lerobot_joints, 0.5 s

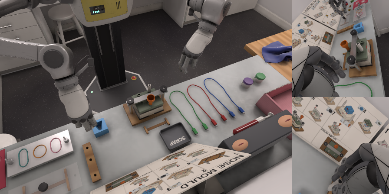R joints 77 72 -82 124 50 -65 81, 648 -239 152, 0 0 -100, 100 0 0, 2, tips 17 40 134, 27 61 136, 7 56 135, -11 47 60. L joints 43 56 -24 126 80 -81 5, 568 192 175, 0 0 -100, -51 86 0, 39, tips 14 -23 134, 25 -79 135, 6 -78 135, -11 -44 71. Torso joints 680. Base. Camera 1002 -201 716, -53 26 -81, 42 91 1
{"right_j1.pos": 76.8, "right_j2.pos": 71.6, "right_j3.pos": -82.1, "right_j4.pos": 123.6, "right_j5.pos": 50.3, "right_j6.pos": -65.4, "right_j7.pos": 80.9, "right_grip.pos": 2, "right_thumb_x.pos": 16.9, "right_thumb_y.pos": 40.3, "right_thumb_z.pos": 134.1, "right_index_x.pos": 27.0, "right_index_y.pos": 60.6, "right_index_z.pos": 135.9, "right_middle_x.pos": 7.0, "right_middle_y.pos": 56.4, "right_middle_z.pos": 134.9, "right_ring_x.pos": -11.0, "right_ring_y.pos": 47.0, "right_ring_z.pos": 60.0, "left_j1.pos": 42.7, "left_j2.pos": 56.3, "left_j3.pos": -24.2, "left_j4.pos": 126.4, "left_j5.pos": 79.8, "left_j6.pos": -80.7, "left_j7.pos": 5.1, "left_grip.pos": 38, "left_thumb_x.pos": 14.1, "left_thumb_y.pos": -23.1, "left_thumb_z.pos": 133.8, "left_index_x.pos": 25.1, "left_index_y.pos": -78.5, "left_index_z.pos": 135.1, "left_middle_x.pos": 6.4, "left_middle_y.pos": -78.3, "left_middle_z.pos": 135.0, "left_ring_x.pos": -10.8, "left_ring_y.pos": -43.6, "left_ring_z.pos": 71.5, "t1.pos": 679.8, "forward.pos": 0.0, "left.pos": 0.0, "turn_left.pos": 0.0}

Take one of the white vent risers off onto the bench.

{"right_j1.pos": 68.8, "right_j2.pos": 71.8, "right_j3.pos": -84.9, "right_j4.pos": 116.4, "right_j5.pos": 42.4, "right_j6.pos": -55.8, "right_j7.pos": 79.1, "right_grip.pos": 0, "right_thumb_x.pos": 15.9, "right_thumb_y.pos": 51.1, "right_thumb_z.pos": 130.8, "right_index_x.pos": 23.9, "right_index_y.pos": 49.5, "right_index_z.pos": 131.5, "right_middle_x.pos": 7.1, "right_middle_y.pos": 56.5, "right_middle_z.pos": 135.1, "right_ring_x.pos": -11.0, "right_ring_y.pos": 46.4, "right_ring_z.pos": 60.4, "left_j1.pos": 42.9, "left_j2.pos": 56.4, "left_j3.pos": -24.2, "left_j4.pos": 126.4, "left_j5.pos": 79.9, "left_j6.pos": -80.8, "left_j7.pos": 5.1, "left_grip.pos": 38, "left_thumb_x.pos": 13.9, "left_thumb_y.pos": -22.9, "left_thumb_z.pos": 133.8, "left_index_x.pos": 25.5, "left_index_y.pos": -77.9, "left_index_z.pos": 135.6, "left_middle_x.pos": 6.4, "left_middle_y.pos": -78.5, "left_middle_z.pos": 135.1, "left_ring_x.pos": -10.8, "left_ring_y.pos": -43.8, "left_ring_z.pos": 71.4, "t1.pos": 678.6, "forward.pos": -0.1, "left.pos": -0.1, "turn_left.pos": 0.0}
